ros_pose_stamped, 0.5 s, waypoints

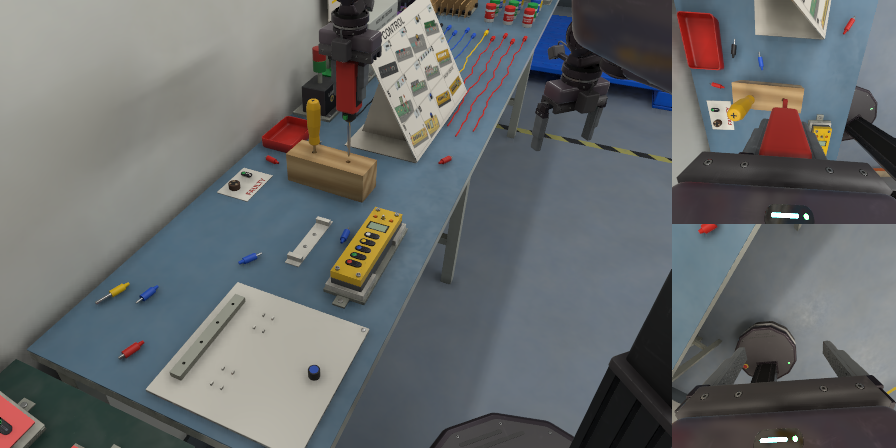R 403 -186 935, 0 0 -100, 0 -100 0, 110. L 593 195 1015, 0 0 -100, -74 -68 0, 42. Base. Camera -353 550 1493, 74 -25 -63, -33 -94 -1
right_pose: {position: {x: 0.4029, y: -0.1863, z: 0.9349}, orientation: {x: 1.000, y: 0.000, z: -0.001, w: 0.000}}
right_gripper: {position: 0.1100}
left_pose: {position: {x: 0.5932, y: 0.1955, z: 1.0148}, orientation: {x: -0.915, y: 0.402, z: 0.000, w: 0.000}}
left_gripper: {position: 0.0417}
base: {forward: 0.0000, left: 0.0000, turn_left: 0.000}

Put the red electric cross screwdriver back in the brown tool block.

right_pose: {position: {x: 0.4033, y: -0.1857, z: 0.9354}, orientation: {x: 1.000, y: 0.000, z: -0.001, w: 0.000}}
left_pose: {position: {x: 0.5930, y: 0.1970, z: 0.9667}, orientation: {x: -0.915, y: 0.403, z: 0.001, w: 0.001}}
left_gripper: {position: 0.0317}
base: {forward: -0.0001, left: 0.0000, turn_left: 0.000}
